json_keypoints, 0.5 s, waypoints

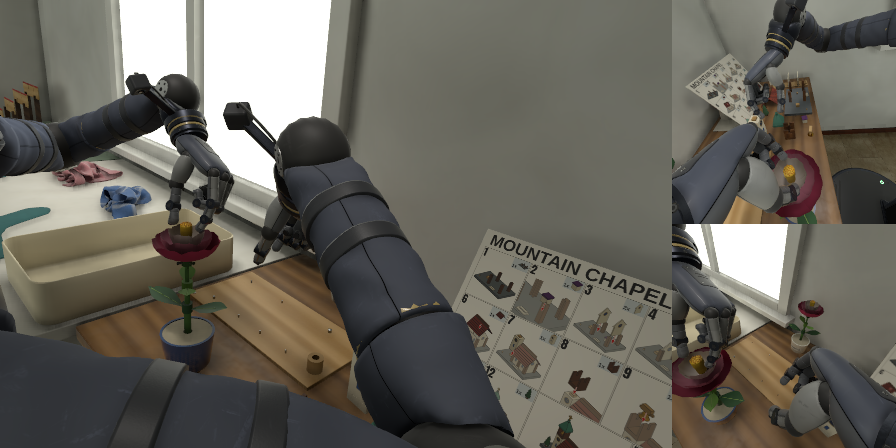R 432 40 251, -26 37 -89, 82 58 0, 18, tips 15 23 124, 15 70 126, 6 44 74, -10 40 66, -21 39 59. L 350 165 258, -36 -27 -89, -59 81 0, 21, tips 15 -22 125, 15 -72 126, 6 -44 74, -10 -40 66, -21 -39 59. Camera 200 -467 503, 52 78 -35, 85 -52 11
{"right": {"points": [463.8, -4.9, 358.3, 416.6, 28.4, 251.4, 448.0, 50.6, 251.4], "thumb": [14.9, 23.4, 124.2], "index": [15.5, 70.2, 125.6], "middle": [6.1, 43.5, 74.2], "ring": [-9.8, 40.0, 65.7], "little": [-20.9, 39.1, 59.1]}, "left": {"points": [394.0, 197.7, 364.6, 338.3, 182.0, 257.5, 362.3, 148.9, 257.7], "thumb": [14.6, -21.8, 124.6], "index": [14.7, -71.7, 125.6], "middle": [6.0, -43.7, 74.3], "ring": [-9.7, -40.2, 65.8], "little": [-21.1, -39.2, 59.4]}}

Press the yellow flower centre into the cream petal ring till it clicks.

{"right": {"points": [464.0, -4.8, 358.4, 416.6, 28.4, 251.5, 448.2, 50.7, 251.4], "thumb": [15.0, 23.2, 124.2], "index": [15.4, 70.2, 125.5], "middle": [6.2, 43.8, 73.6], "ring": [-9.8, 39.9, 65.8], "little": [-21.4, 39.2, 58.4]}, "left": {"points": [395.6, 196.0, 372.5, 341.1, 178.5, 265.4, 362.7, 148.8, 265.6], "thumb": [14.9, -24.8, 124.9], "index": [14.5, -69.2, 125.9], "middle": [5.7, -43.7, 74.5], "ring": [-9.7, -40.2, 65.9], "little": [-20.9, -39.2, 59.4]}}
